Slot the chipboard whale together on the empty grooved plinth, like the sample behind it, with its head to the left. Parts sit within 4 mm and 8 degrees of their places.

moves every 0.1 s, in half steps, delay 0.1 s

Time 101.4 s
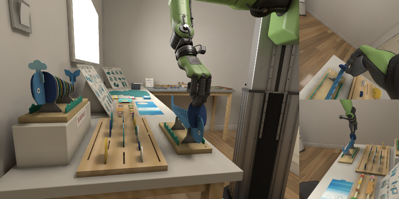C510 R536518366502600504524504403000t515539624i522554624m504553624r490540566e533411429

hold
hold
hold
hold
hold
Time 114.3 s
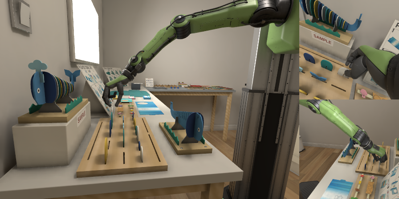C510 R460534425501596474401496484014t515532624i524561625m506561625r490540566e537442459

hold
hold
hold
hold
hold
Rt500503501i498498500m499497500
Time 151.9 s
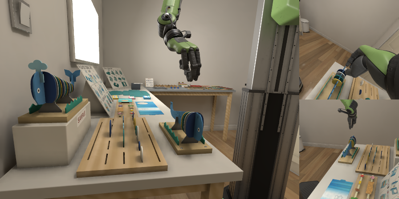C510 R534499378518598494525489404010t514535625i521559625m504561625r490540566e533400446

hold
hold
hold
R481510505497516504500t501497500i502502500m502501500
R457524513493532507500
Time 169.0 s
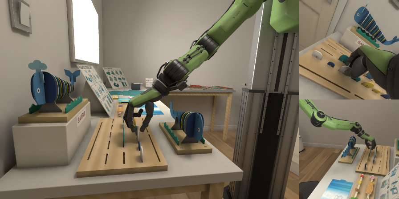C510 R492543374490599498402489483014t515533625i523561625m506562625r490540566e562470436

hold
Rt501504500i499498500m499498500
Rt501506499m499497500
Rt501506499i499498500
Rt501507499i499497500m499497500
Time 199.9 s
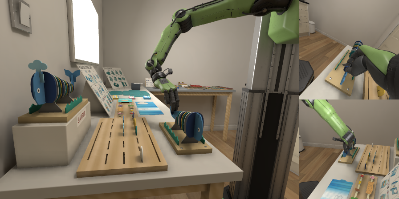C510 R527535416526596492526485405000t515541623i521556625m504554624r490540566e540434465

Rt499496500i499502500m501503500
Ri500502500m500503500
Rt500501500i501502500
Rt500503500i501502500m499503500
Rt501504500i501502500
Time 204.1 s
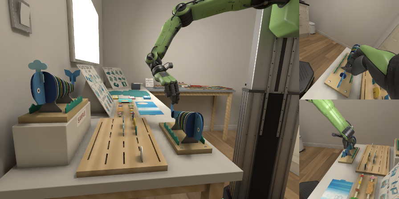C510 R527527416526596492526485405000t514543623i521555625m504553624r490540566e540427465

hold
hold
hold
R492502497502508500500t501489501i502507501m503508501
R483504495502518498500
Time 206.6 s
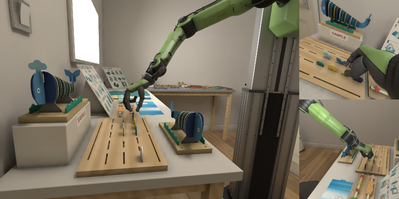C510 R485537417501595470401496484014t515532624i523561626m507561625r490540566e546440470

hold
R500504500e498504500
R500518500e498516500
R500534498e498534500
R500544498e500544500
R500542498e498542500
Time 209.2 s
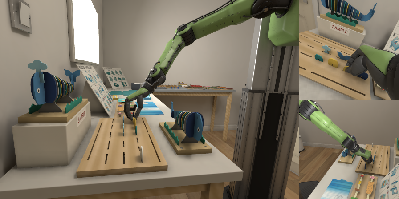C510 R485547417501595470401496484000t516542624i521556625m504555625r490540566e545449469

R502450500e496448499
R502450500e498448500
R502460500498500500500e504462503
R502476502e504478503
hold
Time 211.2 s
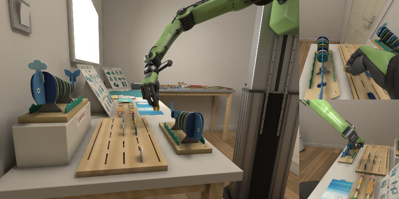C510 R510528410527595483462494408000t516542624i521556625m504555625r490540566e543431468

R566472505491436503500
R561478508491444503500
R555484509491454503500
R541490509494466501500
R525494506496478499500
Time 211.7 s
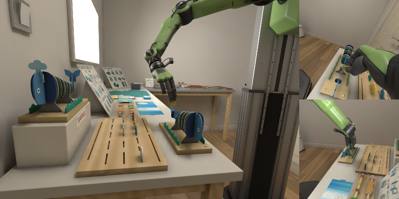C510 R525523412531595490512486402000t516542624i521556625m504555625r490540566e540425465

R513498504498488500500
R508498501
R504498501
hold
hold
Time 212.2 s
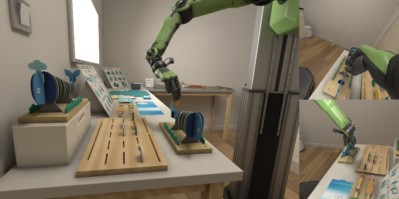C510 R528522412532594491519485403000t516542624i521556625m504555625r490540566e539423464

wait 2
R502500500500498500500
hold
R502502502
hold
R500500500
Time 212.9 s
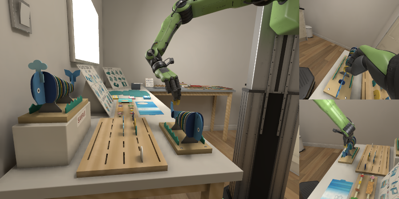C510 R529522413532594492520485403000t516542624i521556625m504555625r490540566e539423464

hold
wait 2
R502504500
R502518500e500518502
R500536500e500534502
R498546500e500546500
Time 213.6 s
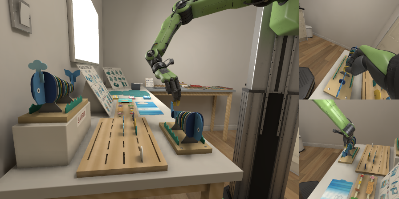C510 R529524413532594492520485403000t516542624i521556625m504555625r490540566e539425464

R498544500e500546500
R500534498e500534500
R500516498
hold
hold
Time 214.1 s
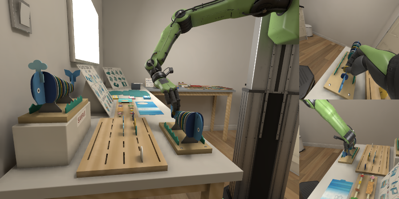C510 R528534413532594492520485403000t516542624i521556625m504555625r490540566e539434464

hold
hold
Rt499495500i500502500m500503500
Rt499496500
Rt500496500i499502500
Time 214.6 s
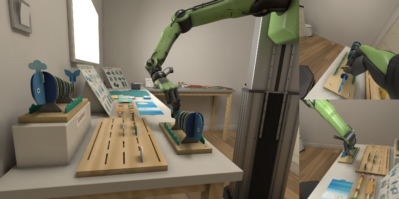C510 R529533413532594492520485403002t515540624i521557625m504556625r490540566e539434464

Rt499495501i500502500m500503500
Rt499497500i500502500m500503500
hold
Rt499500500
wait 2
R500496500
R500482500e500484500
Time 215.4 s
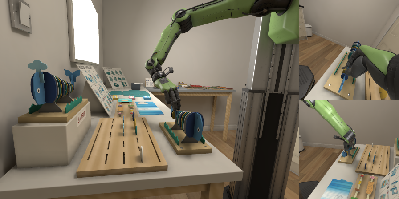C510 R529533413532594492520485403010t514535624i521560625m504561625r490540566e539434464

R500466500e500466500
R502452500e500456500
R504448501e500454498
R502452500e500454500
R502464500e502462502
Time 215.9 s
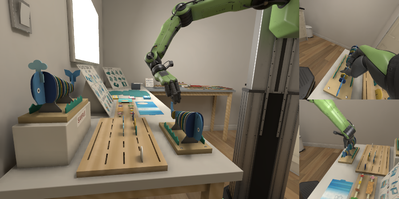C510 R528524413532594492520484403010t514535624i521560625m504561625r490540566e539426463

hold
hold
hold
hold
R500498500
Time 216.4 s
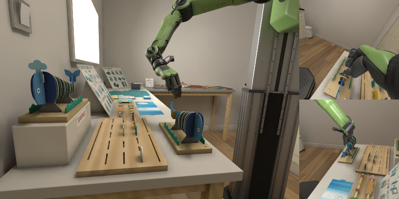C510 R529520413532594492520485403010t514535624i521560625m504561625r490540566e539421464

R498498500500502500500t501497500i503501500m502501500
R489508492500514502500
R477518480501532504500
R463528469501548504500
R449536463501560504500
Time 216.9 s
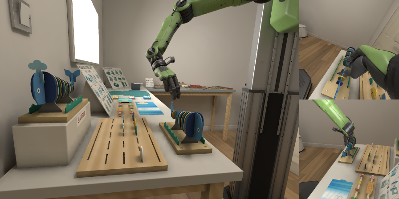C510 R526522411530595489509485402013t515533624i523561625m506561625r490540566e540423466

R444540460499566506500
R444538460499566506500
R443534462499566506500
R443532464499568506500
R445528466499568504500
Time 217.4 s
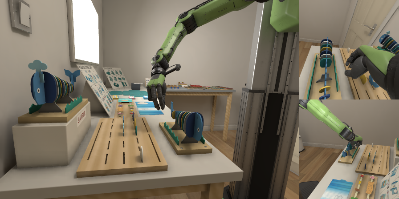C510 R511531400515596475454485412014t515532624i524561625m506562625r490540566e547436470

R446526469499568504500
R446522469499568504500
R448516469501566504500
R456510472501558504500
R464506476502550502500
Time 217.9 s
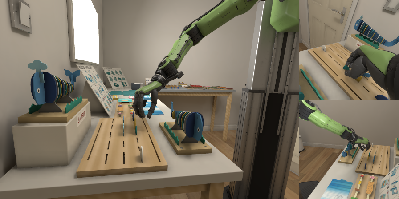C510 R497537392495596472412483455014t515532624i524561625m506562625r490540566e553451466

R472502483502536500500
R482500489500524500500
R489498494500512500500
R494498497500506500500
hold
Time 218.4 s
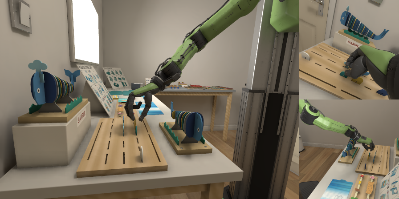C510 R490538389487596475403483483014t515532624i524561625m506562625r490540566e556459458

hold
hold
R500502500
R500516500e500516502
R502532500e500534502
R502542500e500542502
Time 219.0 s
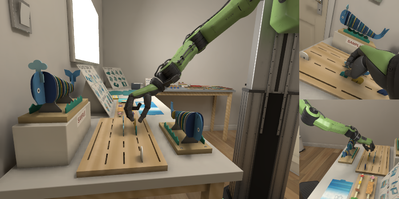C510 R490541388487596475403483484014t515532624i524561625m506562625r490540566e556461457

R500538500e498538502
R500526500e498526502
hold
hold
hold
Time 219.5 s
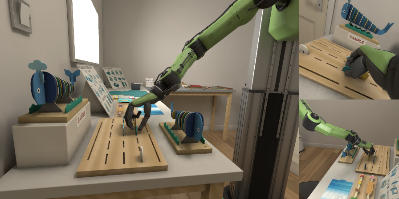C510 R490547388487596475403483484014t515532624i524561625m506562625r490540566e556469458

hold
Rt501504500i499498500m499497500
hold
Rt501505500i499498500m499497500
Rt501506500i499498500m499497500
Rt501506499i499497500m499496499
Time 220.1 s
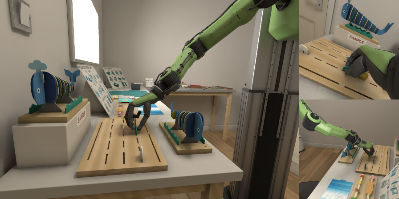C510 R490547389487596475403483484007t515536624i523559625m505559625r490540566e556469458

Rt501505499m499496499
Rt500504499i499496499m499496499
Rt500506498i499495498m500496498
Rt500508497i499495498m500495497
Rt500509497i499495498m500495497
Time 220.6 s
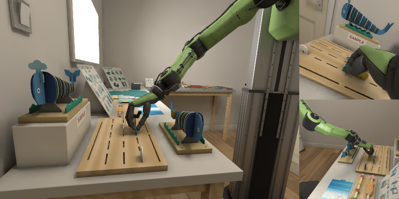C510 R490547388487596475403483484000t516540624i521556625m504555625r490540566e556469458

Rt500511496
Ri500495498
R500498500t501512495m501496498
R500488500e500490500
R500472500e500474498
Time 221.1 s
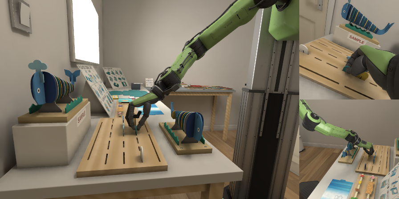C510 R490547389487596475403483484000t515541624i521555624m504554624r490540566e556469458

R500460500e500460498
R500456500e500458498
R500464500e500466498
R500480500e500480498
hold
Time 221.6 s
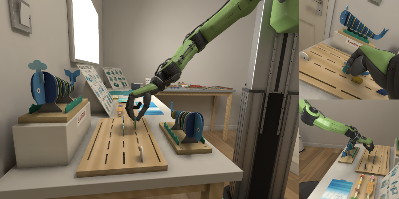C510 R490539389487596475403482484000t516542623i521556625m504555624r490540566e556459458

hold
hold
hold
R510498504500486502500
R519496507500470502500
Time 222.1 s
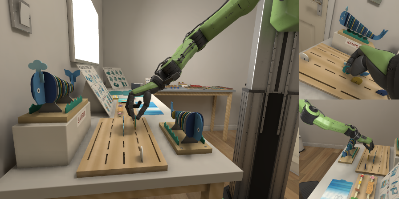C510 R490537389487596475403483483000t516542623i521556625m504555624r490540566e556459458

R530492513500456502500
R538488516500446502500
R542484517500442500500
R544480515500442498500
R544478515500442498500
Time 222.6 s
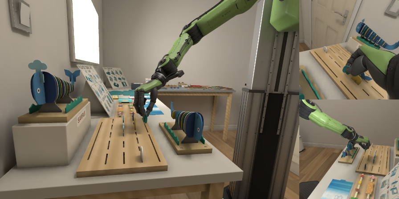C510 R499534392498596472420481443000t516542623i521556625m504555624r490540566e553449466

R546476518500442498500
R545474520500442498500
R547470520501442496500
R547468522501442496500
R547468524498442498500
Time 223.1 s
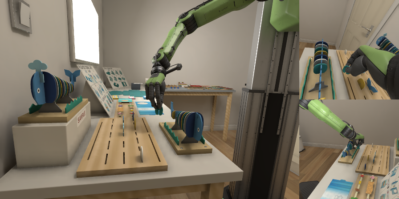C510 R512528397514596475461482410000t516542623i521556625m504555624r490540566e546435469

R548468526498442498500
R550470529500442498500
R550478531500450498500
R544486530500458498500
R533492524500470500500
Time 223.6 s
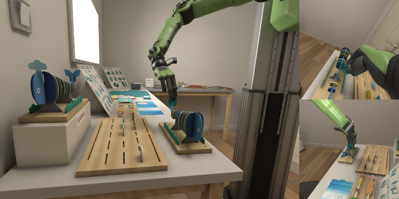C510 R524521404524596483505482402000t516542623i521556625m504555624r490540566e541424466

R522496516500482500500
R513498508500490500500
R507498505
R504498503500498500500
hold
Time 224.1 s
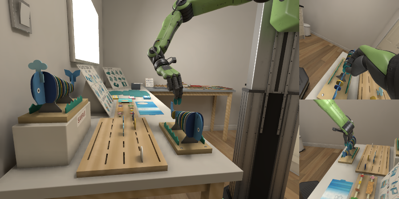C510 R529520408527596487521481404000t516542623i521556625m504555624r490540566e540421464

hold
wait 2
R502504500
R502518500e500518500
R500536500e500534500
R498548500e500546500
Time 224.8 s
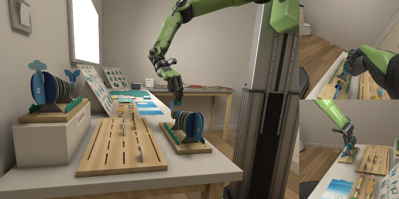C510 R530521409526596487522482404000t516542623i521556625m504555624r490540566e540422464

R498548498e500546500
R498540498e500540498
R500524500e500526498
hold
R502500500
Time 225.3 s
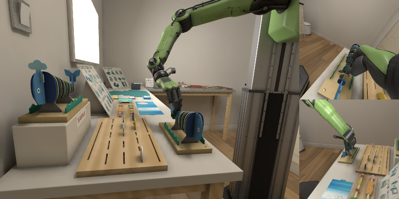C510 R529532408527596487522481404000t516542623i521556625m504555624r490540566e540433464

hold
hold
hold
Rt499496500i500502500m500503500
hold
Ri499502500m501503500
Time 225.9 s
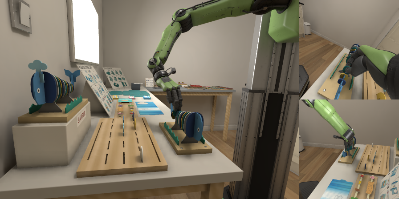C510 R529532408526596487522481404000t515541623i521556625m504555624r490540566e540433464

Rt499495500i500502500m500503500
Rt499497500i500502500m500503500
Rt499498501i500501501m499503501
hold
hold
hold
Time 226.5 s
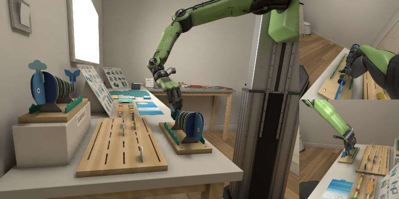C510 R529532409526596487522481404010t514535624i521560626m504561625r490540566e540433464

hold
R489490490498502498500t501497500i503502500m502500500
R477480480498504498500
R460468461497512495500m502500500
R445462442493522495500
R441478425490540498500
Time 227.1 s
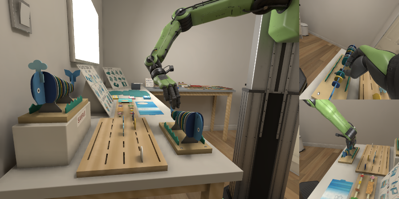C510 R525528404528595485517480404014t515533624i523561626m506561625r490540566e539433463

R447502418489554502500
R456522422489562506500
R465532427490564509500
R475536433492564509500
R478536436495562507500
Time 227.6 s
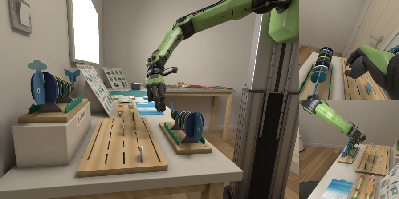C510 R511529384514593466472471408014t515532624i524561626m506561625r490540566e543444464

R480532438497562508500
R480528436499562506500
R481522432502560502500
R478516425506560499500
R473510418510560491500
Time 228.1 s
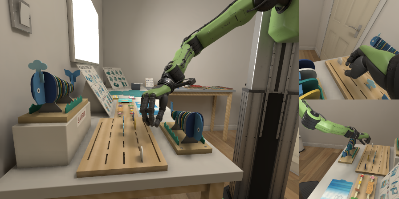C510 R504536367489593464429467438014t515532624i524561626m506561625r490540566e554467459

R471502418512560486500
R475496429515550482500
R478494448515540482500
R483494469511528484500
R491496482506518489500
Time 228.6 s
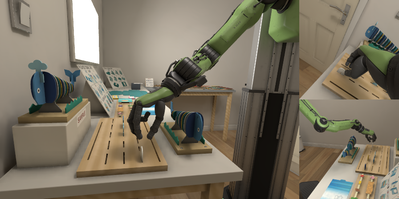C510 R498538348488597481404483475014t515532624i524561626m506561625r490540566e562481428

R497498493503508494500
R498498498
R498498500500502500500
hold
hold
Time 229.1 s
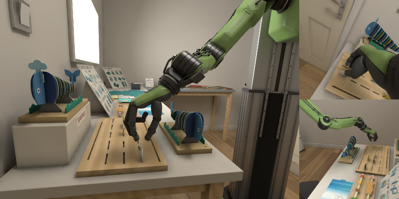C510 R497537346492599485402490484014t515532624i524561626m506561625r490540566e563480421

hold
R500504502
R500516500e500518502
R502534500e500536502
R502542498e500546500
R500536498e500538500
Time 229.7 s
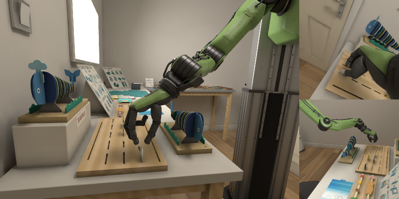C510 R497541346492599485402490484014t515532624i524561626m506561625r490540566e563484421

R500522500e500524500
hold
R500500500
hold
hold
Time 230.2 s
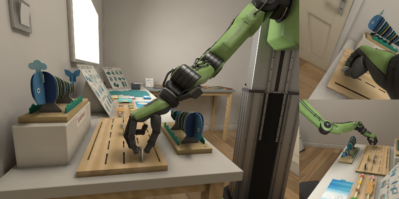C510 R497546346492599485402489484014t515532624i524561626m506561625r490540566e562489421

hold
Rt500504500i498497500m499497500
hold
Rt501505500i498497499
Rt501506500i499495499m499497500
Rt501507499m499497500
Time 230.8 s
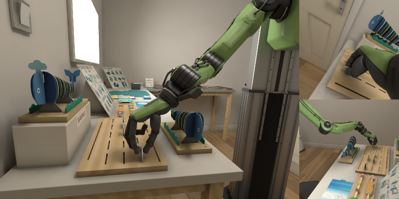C510 R497546346492599485402489484007t515536624i522558625m505558625r490540566e562489421

Ri500496499m499496499
Rt501505498i500495498m500496498
Rt501507498i500495498m500495498
Rt501509497i499495498
Rt501511496i499495498m500496498
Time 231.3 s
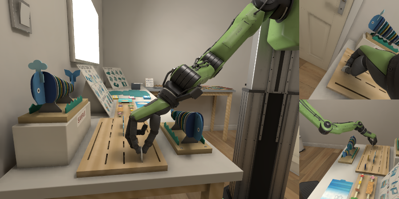C510 R497546346492599485402489484000t516540624i521555624m504555624r490540566e563489421

Rt500512496m500495498
Rm500495497
hold
R500492500e500492500
R500476500e500478500
